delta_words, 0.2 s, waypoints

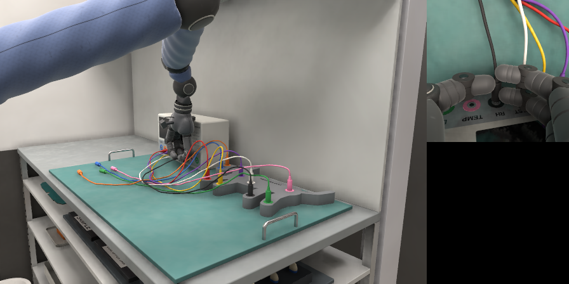R -121 294 1197, -11 97 21, -56 -24 80, 1, tips 0 -15 159, 15 6 161, -15 12 161. Base. Camera 1230, 0 19 98, 100 0 0

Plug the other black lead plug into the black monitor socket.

R right 7 up 3 away 4 tipaway 0 close 1t500519487i500483489m500485491 B500500500
